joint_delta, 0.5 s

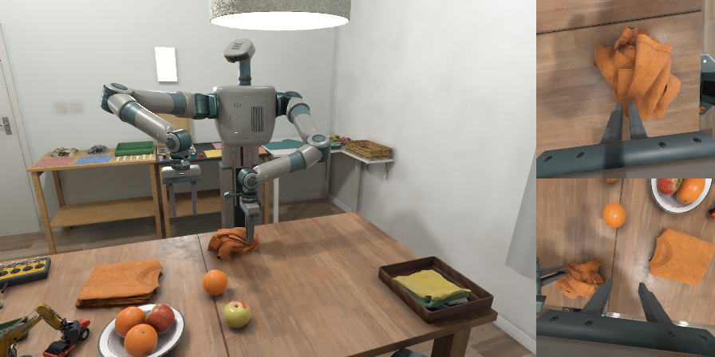R joints 107 52 -124 103 96 -68 46, 592 -354 223, 0 0 -100, 2 -100 0, 60. L joints 71 1 -100 81 73 -77 -4, 548 -104 53, 0 0 -100, -100 -5 0, 13. Torso joints 775. Base. Camera 1723 -375 712, -91 27 -32, 28 96 0

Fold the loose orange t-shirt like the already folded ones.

L500500499501498500502488 B500500500
